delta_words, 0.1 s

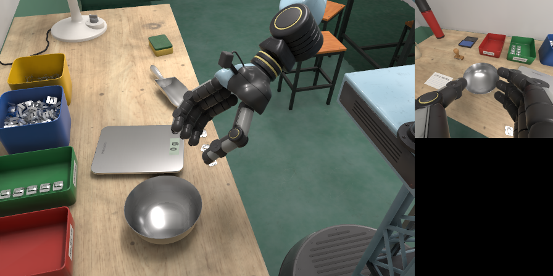R -16 478 514, -68 55 -48, -52 10 85, 61, tips 0 -48 176, 30 36 178, 0 36 178, -30 36 178. Camera 653, 0 68 73, 100 0 0

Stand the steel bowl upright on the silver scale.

R left 15 down 15 away 4 tipaway 1 cw 10 tipright 3 close 14t500512500i500497500m500497500r500497500
